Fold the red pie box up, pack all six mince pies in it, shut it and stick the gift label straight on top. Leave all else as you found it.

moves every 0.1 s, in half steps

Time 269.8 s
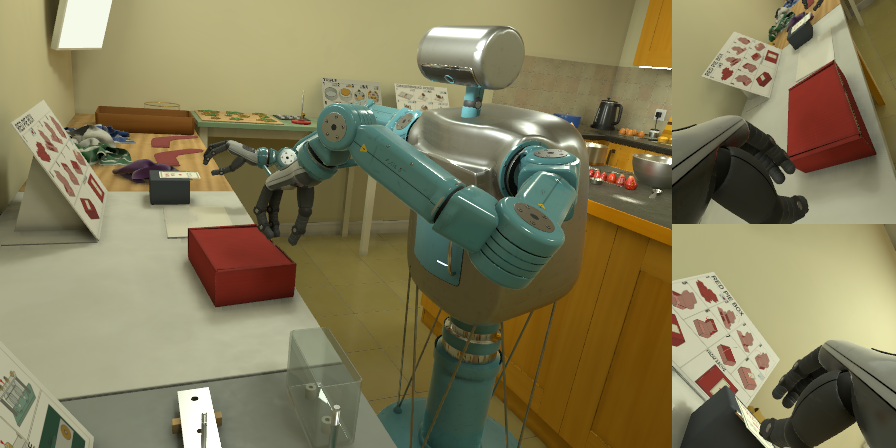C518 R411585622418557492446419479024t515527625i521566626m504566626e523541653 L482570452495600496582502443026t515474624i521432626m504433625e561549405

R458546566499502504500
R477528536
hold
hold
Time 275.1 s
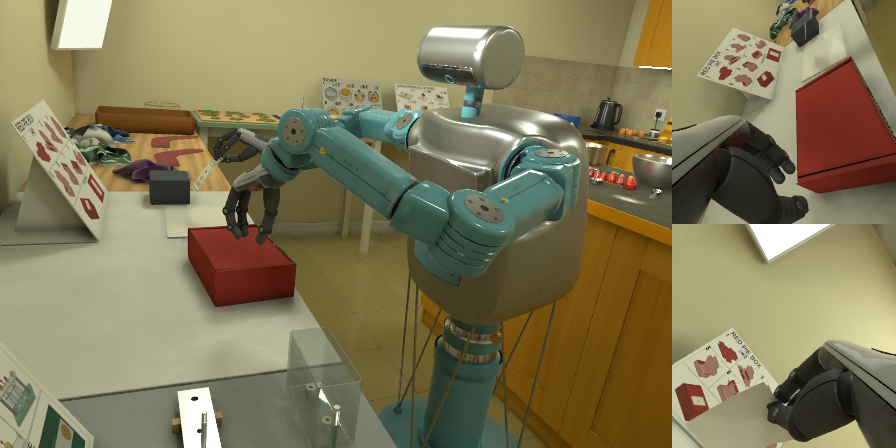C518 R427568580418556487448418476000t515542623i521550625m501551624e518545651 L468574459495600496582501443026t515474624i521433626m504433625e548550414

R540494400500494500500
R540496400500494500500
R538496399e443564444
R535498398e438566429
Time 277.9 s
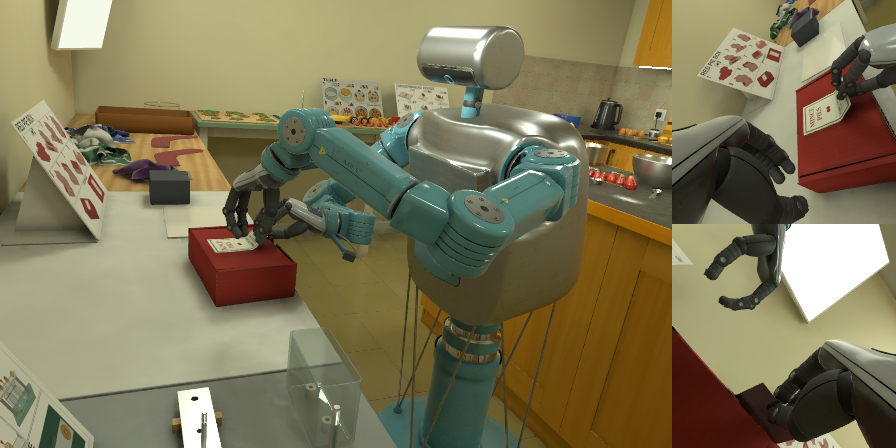C518 R467588500415549481456413477000t515541623i521549625m502550624e498593586 L468574459495600496582501443026t515474624i521433626m504433625e548550414

R498500501 L460522572
R498502501 L452526590
L451526588
L451524588e450498567
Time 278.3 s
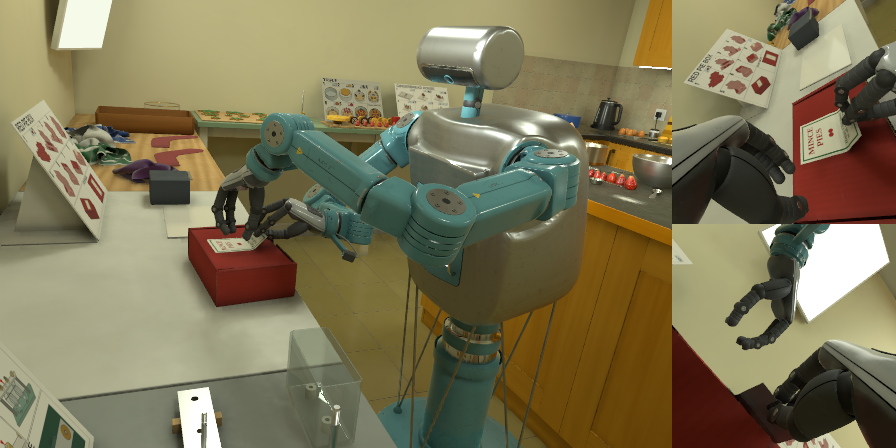C518 R467588500415549481455414477000t515541623i521549625m502550624e498593586 L459579476496600496582501443026t515474624i521433626m504433625e537551425

L455528587e456498567
Ri497471481m503489493 L462544571
L472560551
L484556527
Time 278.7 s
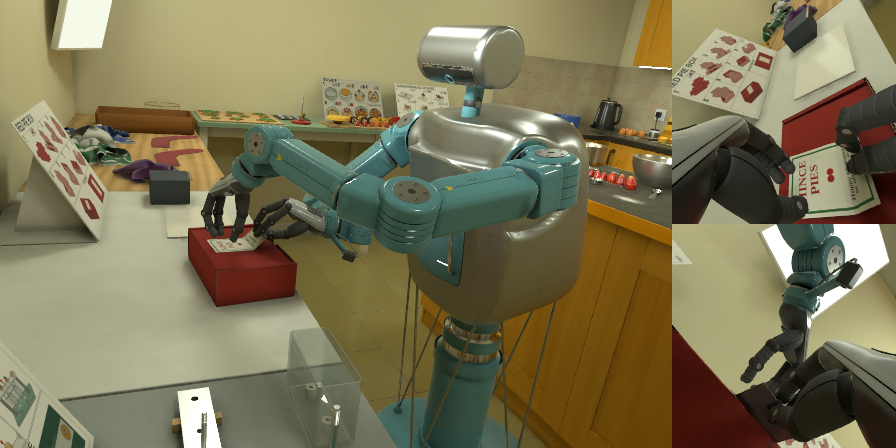C518 R467589500415549481455414477000t515541623i521549625m502550624e498593586 L450588491496600496582501443026t515474624i521433626m504433625e530553438

L495538510
L500520500
hold
hold
hold
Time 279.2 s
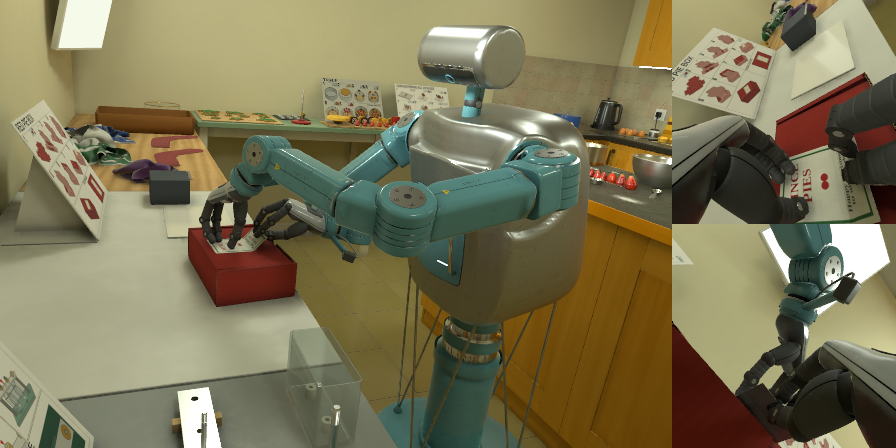C518 R467589500415549481456414477000t515541623i521549625m502550624e498593586 L449590492495600496582502443027t515475624i521434625m504433625e529555439

Lt501498500
hold
Lt501498501i500498500
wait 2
R496486499501500497500t502518493i498484493m502494497 Li501498500
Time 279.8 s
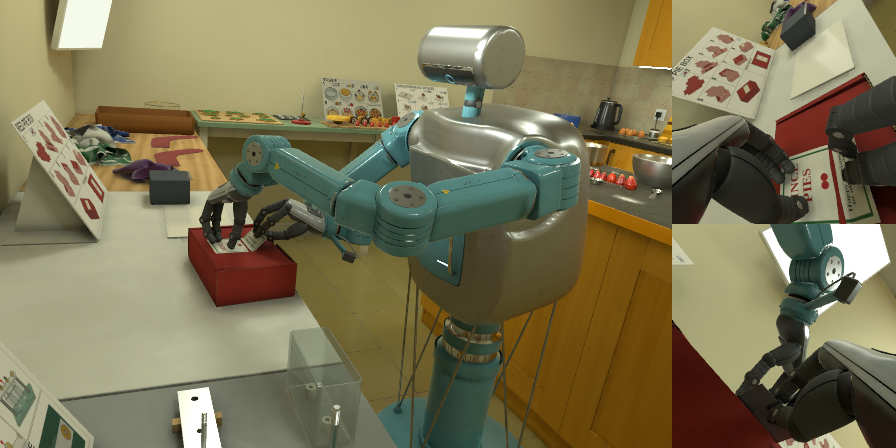C518 R467589500415549481455414476000t515541623i521549625m502550624e498593586 L450590492495600496582502443026t515474625i521432625m504433625e529555439

R490476497502500493500t500501500i500501500m500499500 Lt501498500
R490476497503500490500t500499500m500501500
R496482499505500490500t500502499i499500500m500500499 Li500500501
R498488501505500490500t499504498i500501500m500501499
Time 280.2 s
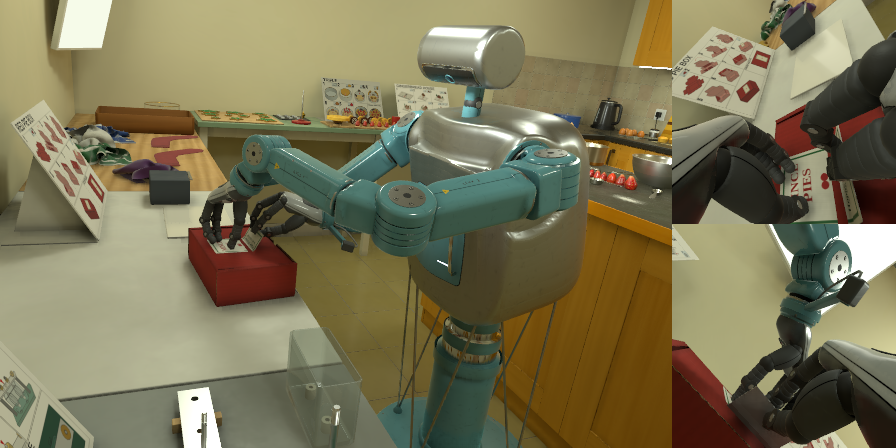C518 R465586500419556483449418473001t516535625i521550625m502551624e497591585 L450590492495600496582501443027t515474625i522432625m504433625e529555439

R500488500505500490500t499505498i500501500
R510490505504500492500t498500498i500508500m499507500
R521490511502500495500t498493498i500517501m500514501
R529490515502500495500t498493498m500513501 L501520497i499500500
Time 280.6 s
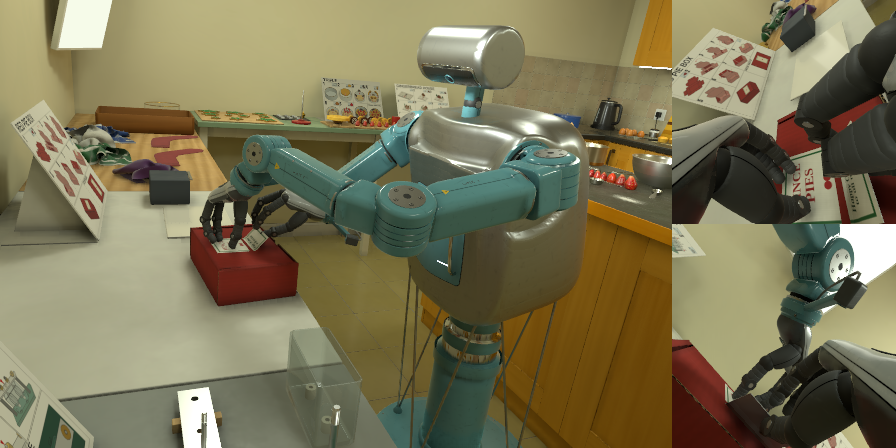C518 R467585501422560485445422471019t516526625i521560625m501560624e497591584 L450590493495600496582502443027t518475625i522433626m504433625e529555439

R531490514502500493500t498495498m501509501e499500498 L499520496500498500500
R522492509m502504501 Lt496496499
R512492504501500497500 Lt494496499i500499500
Rt496502499 Lt493496499
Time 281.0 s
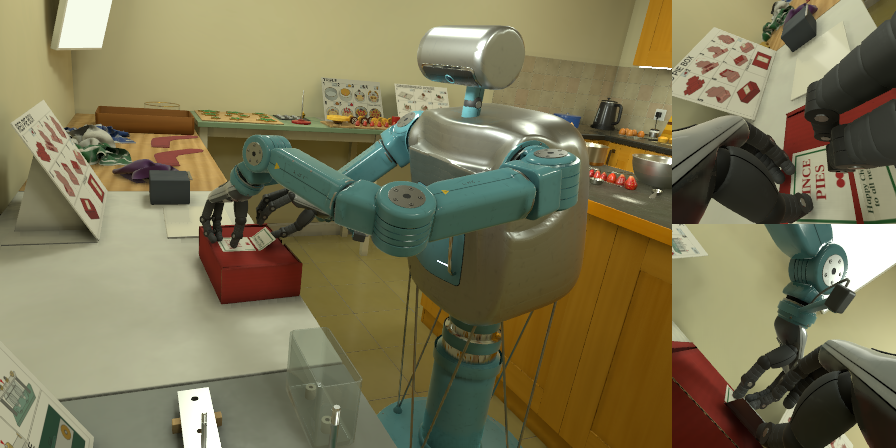C518 R470585503423562486443423471030t517522624i521566626m503566625e497591584 L450590493495600497583502444026t520475625i521433625m504433625e529555440

Rt496503499m501500500
Lt492496498
R503500501t500501501i500502500m501502500 Lt493497499i500498500
R507502502503504497500t501501501e509512490 L500520494t494499499
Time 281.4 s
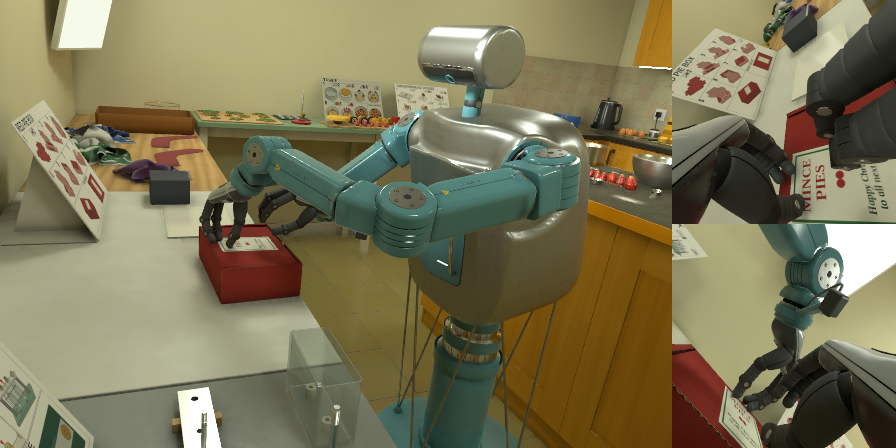C518 R472584503423563486443423470028t514524623i521567626m504567625e497591584 L449590493494600497583503444022t513471623i521434625m504433625e529555439

R513500506502508495500t502501501m500502500e517520483
R515498505502508495500e521520482 Lt498501500
R510498505501506497500e514514486 Lt498502501i501498501
Re508508493 Lt499503501
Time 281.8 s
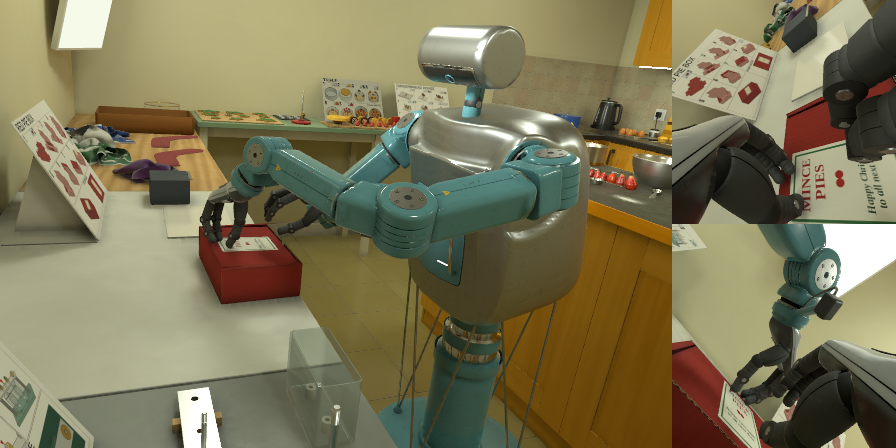C518 R475583504424565490439425472028t515525624i521568626m504568625e500595580 L450590493494600497583503444022t513470623i521433625m504433625e530556439

Lt499504502i501497502
Lt500505501
Lt500505501
Lt500506501i500496501
Lt500506501
hold
R497502499 Lt501507502i500495501
hold
Lt502508502
Li499495501
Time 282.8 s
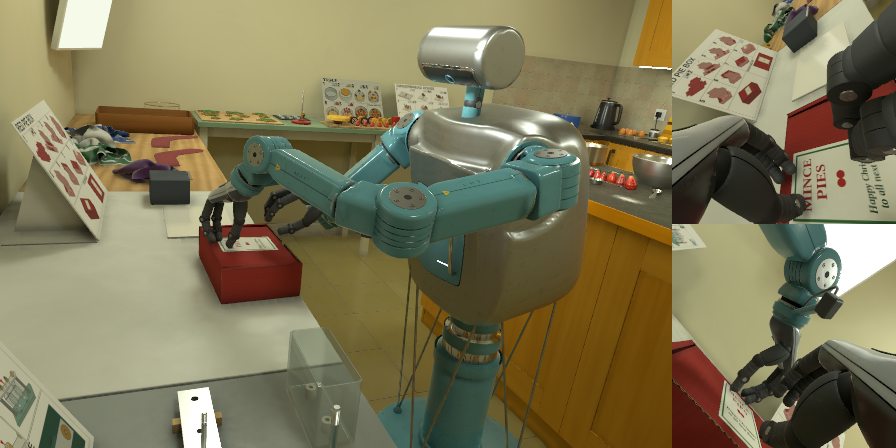C518 R474583504424565490440425472028t515525624i521568626m504568625e501595580 L449590493494600497582503444023t514471624i521434626m504433625e529555439

R497500499 Lt502509502i499495501
R496500501501498497500t500497500i500503499m500503500 L505518496t502511501i499493500m500498500
R490496512504486494500t500494500i500506499m500506500 L527502509497506499500t503512501i500492500
R481494524505474490500i500506500 L549488525499512498500t503513501
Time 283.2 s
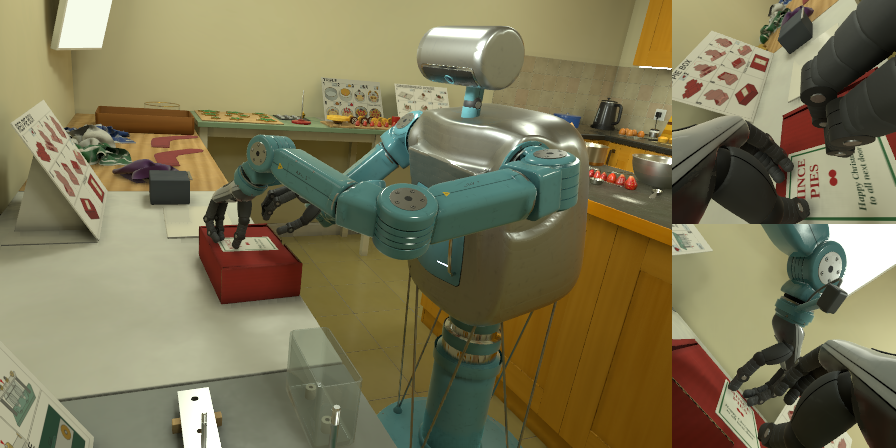C518 R473583506427567487439428467036t515522624i521572625m504572625e500595583 L453590494495600496581502441035t516479625i521427626m504432625e530556438

R479490531506468487500 L557490533
R480488533506468487500 L550502527t500498500i500503500
R479490531506468487500e481448594 L530518512t499493499i500505500m500499500
R479490531506468487500 L510524503
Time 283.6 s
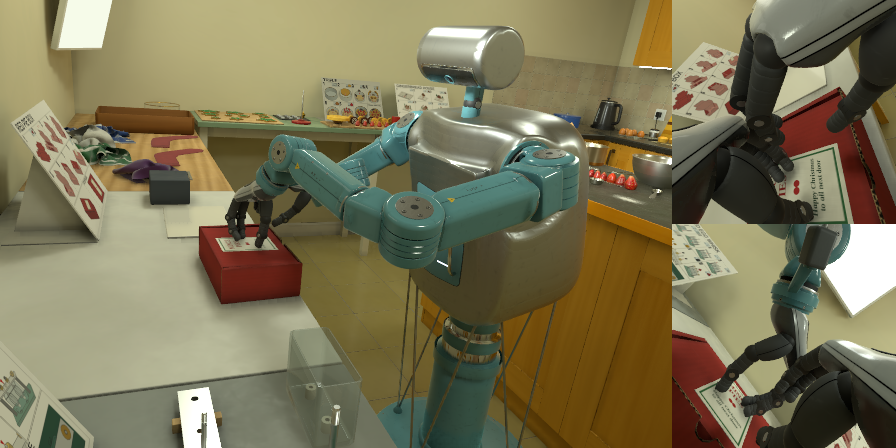C518 R469581512438574474443435450040t515519624i521575626m504574625e496587602 L461591499494600497579502439035t516480625i521429626m504431625e532558435

R479490531506466487500 L500518500t499495499
R477492532508466487500 L502514499t499496499
R475492530508466487500 L515498507t500497500
R476492528508468487500 L533486514t500498500i501500500m500499501e502488489
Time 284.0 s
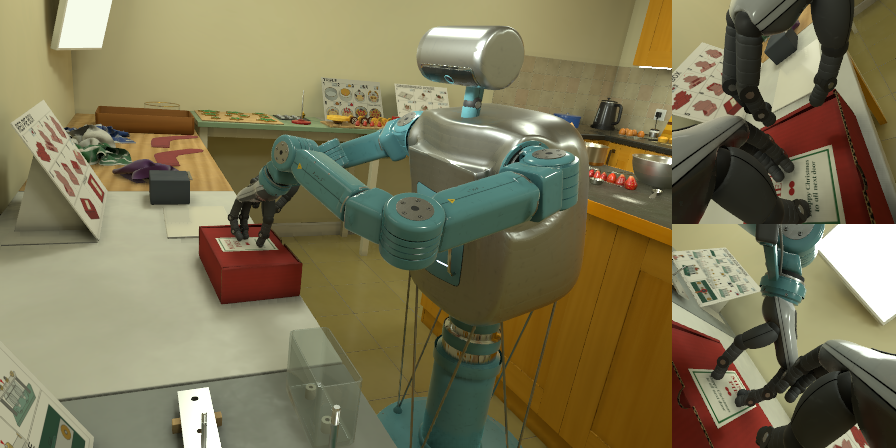C518 R465580517451580466450442435040t515519624i521575626m504574625e495573621 L462591499495600497579502439033t515478624i521430626m504430625e532558435

R479490529506468487500 L538488516i501499500m500498500
R475488530505468485500t500497500i500503500m500503500 L533502514
R461484540507470485500t500495500i500505500m500505500 L520520508i500499500
R450476550507472485500 L507524502
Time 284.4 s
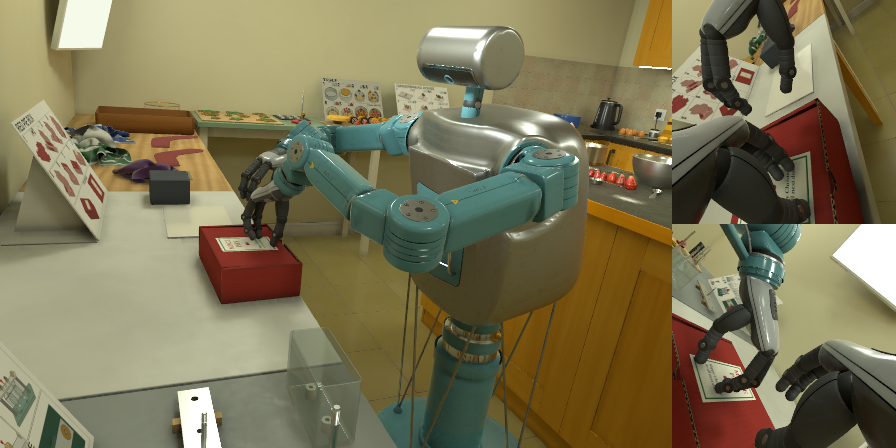C518 R459577525469587462463452420047t515516624i521578626m504578625e498558632 L469591502494600497579503439034t515477625i521429626m504429625e534558432

R441470555507476485500 L500518500
R433468556507480485500 L500516500
R429470558508480487500
R429468558508478487500 Li500499500
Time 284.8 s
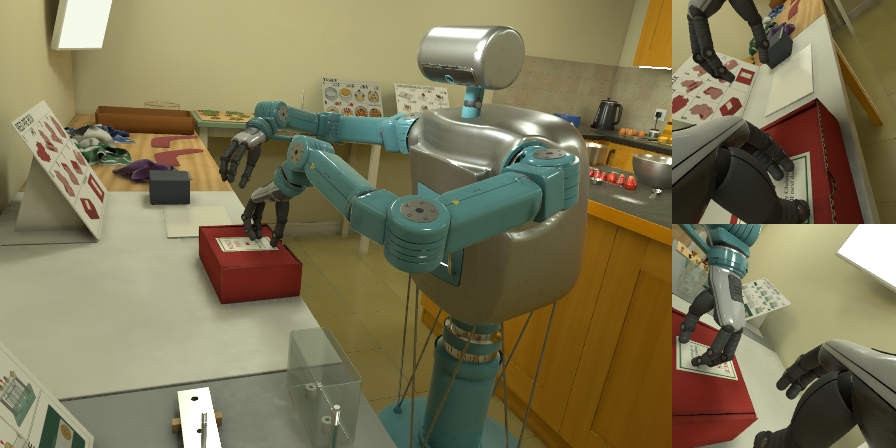C518 R445570538484591463471460413050t515515624i521579626m504579625e498550635 L469591502494600497579503439034t515478624i521429625m504429625e534558433

R451474541507482489500
R479488518
Lt501500500
R498502501500500500500
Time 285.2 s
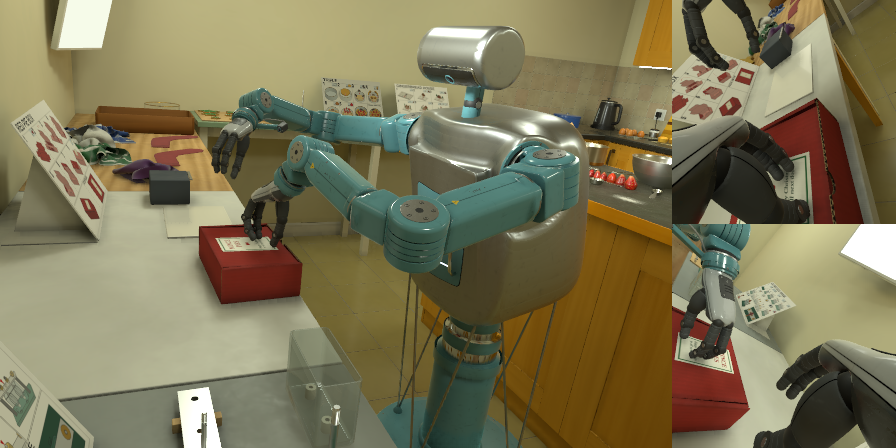C518 R441567542489593464475463411050t515515624i521579626m504579625e496549632 L469591502495600497579502439034t514478624i521429625m504429625e534558433

hold
R499502498
Lt502500500i500498500
hold
hold
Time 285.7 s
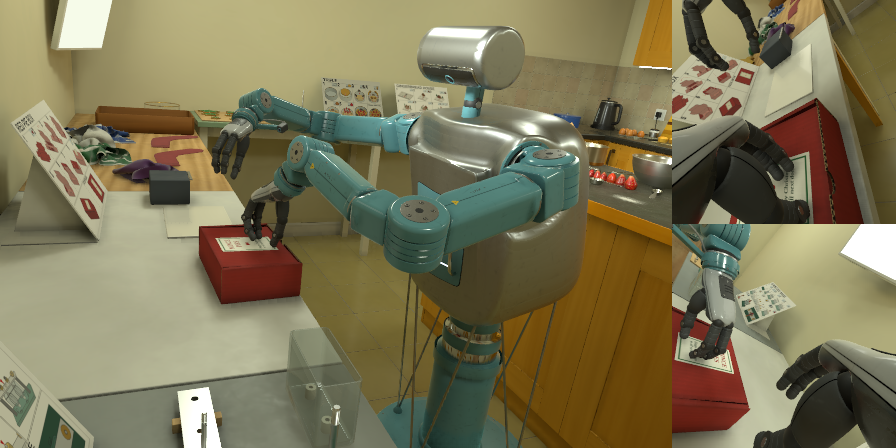C518 R441567542490593464475462411050t515515624i521579626m504579625e496549632 L469591502495600497579502439034t514478624i521429625m504429625e534558433

hold
L505478483t502506501i500493501m500495501
L512444462500498500500t502513500i500486500m500490500
R502498499 L519430436503494503500t500514500i500486500m500488500
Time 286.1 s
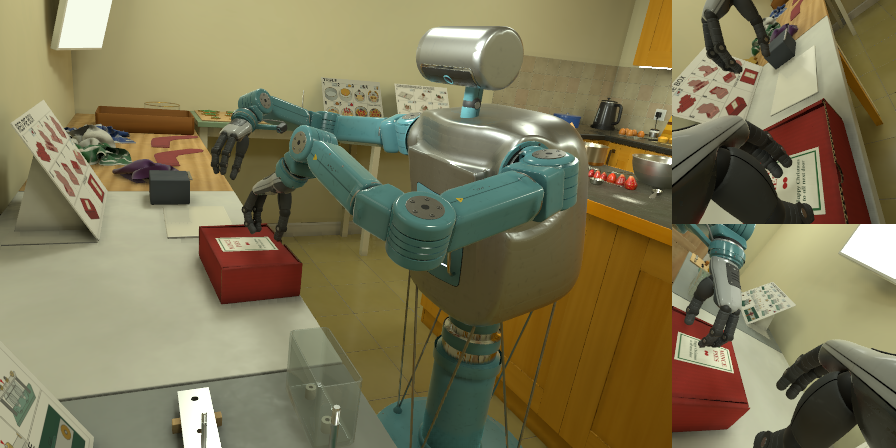C518 R441567542490593464475462411050t515515624i521579626m504579625e496549632 L471584497494600497580503440049t516485624i521420626m504422625e535556430

L529444415505494502500t499509500i500493500
L533456403506494500500
L532458401506492500500t499500500
L533456403504492501500e565480438
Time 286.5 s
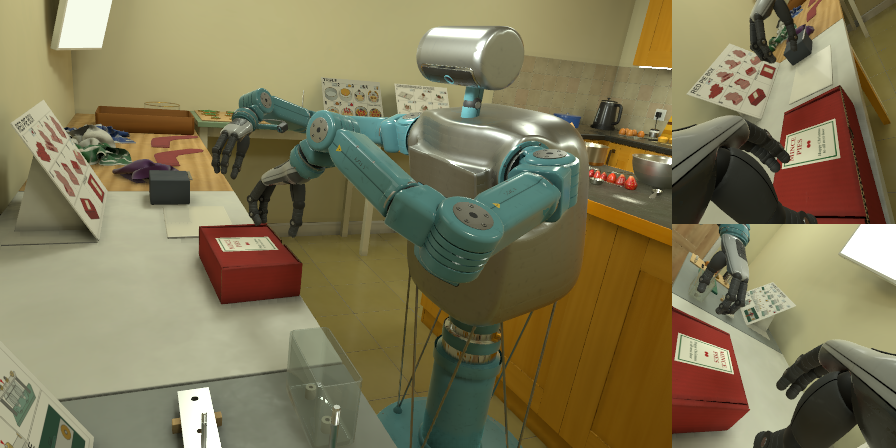C518 R441567541490593464475462411050t515515624i521579626m504579625e496549632 L477575480493600501583506444061t515491624i521415626m504416625e546553416

R500502500 L533456403504492501500
L531456404504494501500
L529462409504494501500
L517476443
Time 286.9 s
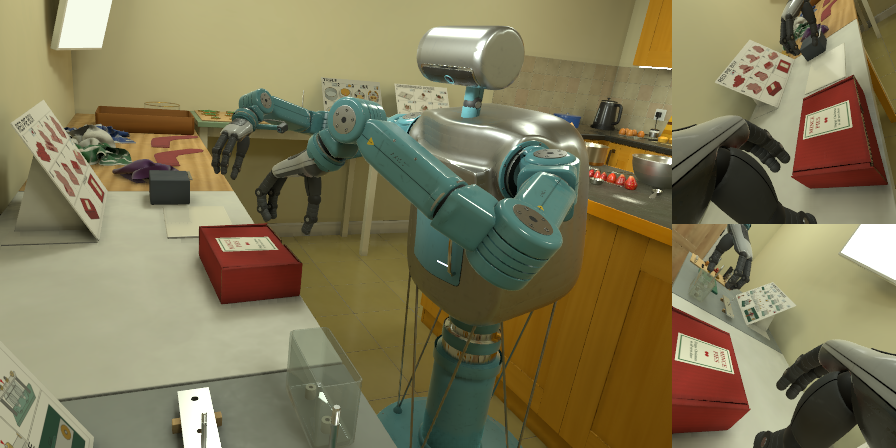C518 R441567541490593464475462411050t515515624i521579626m504579625e496549632 L484565458492600504586509449060t515491624i521415626m504416625e560550406

L507492478502498499500
hold
hold
hold
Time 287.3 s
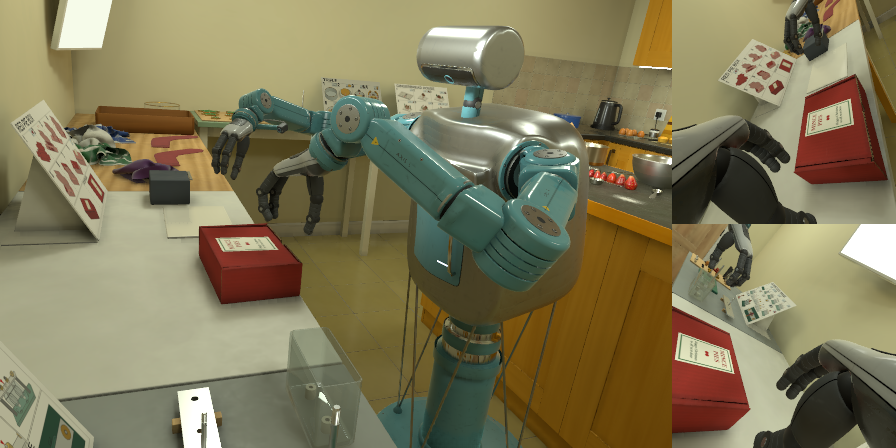C518 R441567541490593464475462411050t515515624i521579626m504579625e496549632 L485565457492600505586509449060t515491624i521415626m504416625e562549404

hold
hold
hold
hold
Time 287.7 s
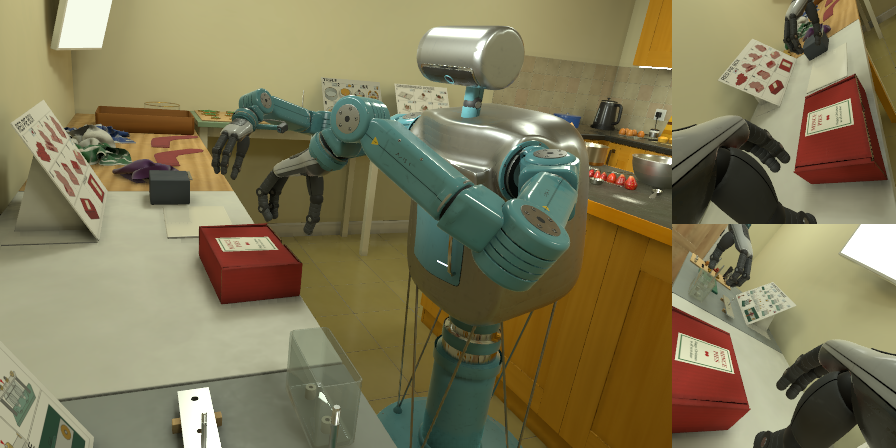C518 R441567541490593464475462411050t515515624i521579626m504579625e496549632 L485565457492600505586509449060t515491624i521415626m504416625e562549404

hold
hold
hold
hold
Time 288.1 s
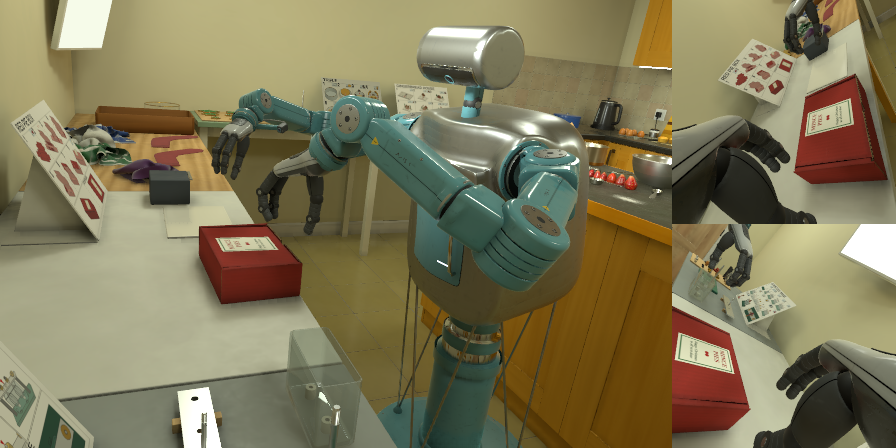C518 R441567541490593464475462411050t515515624i521579626m504579625e496549632 L485565457492600504586509449060t515491624i521415626m504416625e562549404

done
